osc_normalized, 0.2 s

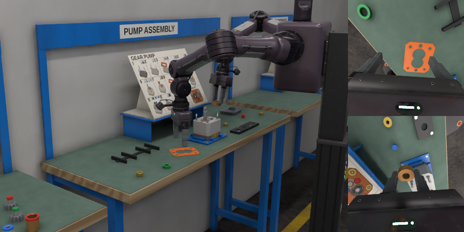R 424 -45 1005, 8 15 -99, -89 46 -1, 38. L 429 345 921, 0 1 -100, 69 -72 -1, 108. Base. Camera -281 1793 1444, 44 -86 -26, -89 -46 1

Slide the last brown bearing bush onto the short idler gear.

[-0.008, 0.283, 0.020, 0.011, -0.002, 0.197, 0.60, 0.001, 0.002, -0.001, 0.000, 0.000, 0.000, -0.97, 0.000, 0.000, 0.000]
